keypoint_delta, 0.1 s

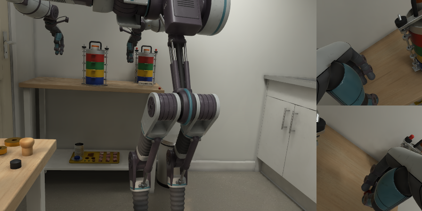R -182 59 1754, 1 100 -1, -20 1 98, 4, tips 21 44 153, 33 68 154, 9 69 154. L -622 36 1636, 0 100 0, 14 0 -99, 31, tips 22 -32 153, 34 -84 155, 9 -84 155. Base. Camera 1023, 1 20 98, 100 -7 0

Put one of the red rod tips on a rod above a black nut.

R458462498498500504500500495t501511496i499494498m500496498 L499500500502501495501500504t500500500i500500500m500500500 B500500500
